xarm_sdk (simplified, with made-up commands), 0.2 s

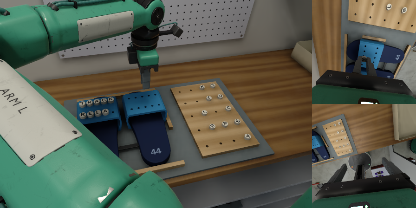R 489 -186 399, 0 0 -100, 0 -100 0, 110. L 614 240 134, 0 0 -100, -100 -9 0, 15. Camera 75 304 565, 71 -13 -69, -15 -99 3
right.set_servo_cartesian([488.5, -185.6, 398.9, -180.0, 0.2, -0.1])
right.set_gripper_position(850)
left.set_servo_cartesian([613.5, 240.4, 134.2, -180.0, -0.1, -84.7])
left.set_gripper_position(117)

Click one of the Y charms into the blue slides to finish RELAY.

right.set_servo_cartesian([488.4, -185.4, 399.5, -180.0, 0.1, -0.1])
left.set_servo_cartesian([589.1, 285.4, 132.8, -180.2, 0.1, -84.7])
left.set_gripper_position(2)
